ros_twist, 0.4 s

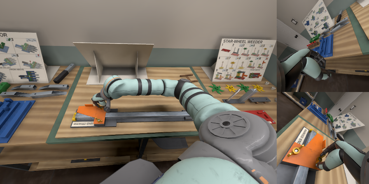R 471 -80 64, 0 0 -100, 81 59 0, 10, tips 11 23 104, 13 56 105, 5 36 63. L 421 327 146, 0 0 -100, -98 -18 0, 32, tips 13 -17 105, 18 -61 106, 3 -62 106. Base. Head -33 44. Camera 116 -44 550, 53 -40 -75, -55 -84 6

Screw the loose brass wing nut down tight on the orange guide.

right_twist: {linear: {x: 0.000, y: 0.000, z: 0.000}, angular: {x: 0.01, y: 0.00, z: -0.16}}
right_gripper: {position: 0.000}
right_thumb: {thumb_x: -0.031, thumb_y: 0.034, thumb_z: -0.012}
right_index: {index_x: 0.006, index_y: -0.025, index_z: -0.010}
right_middle: {middle_x: 0.000, middle_y: 0.000, middle_z: -0.010}
left_twist: {linear: {x: -0.001, y: 0.001, z: 0.000}, angular: {x: 0.00, y: 0.00, z: 0.00}}
left_gripper: {position: 0.032}
left_thumb: {thumb_x: 0.000, thumb_y: 0.000, thumb_z: 0.000}
left_index: {index_x: 0.000, index_y: 0.000, index_z: 0.000}
left_middle: {middle_x: 0.000, middle_y: 0.000, middle_z: 0.000}
cmd_vel: {linear: {x: 0.000, y: 0.000}, angular: {z: 0.000}}
head: {pan: 0.00, tilt: 0.00}
